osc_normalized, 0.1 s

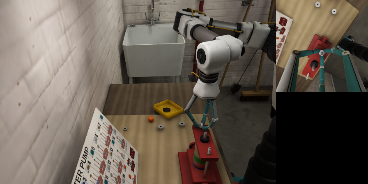R 383 102 211, 0 0 -100, -100 -2 0, 17, tips 0 -15 199, 12 7 199, -13 8 199. Camera 560 731 788, 7 -83 -56, -100 -5 -5

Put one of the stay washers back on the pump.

[0.000, 0.000, 0.000, 0.000, 0.000, 0.000, 0.97, 0.000, 0.000, 0.000, 0.000, 0.000, 0.000, 0.000, 0.000, 0.000]
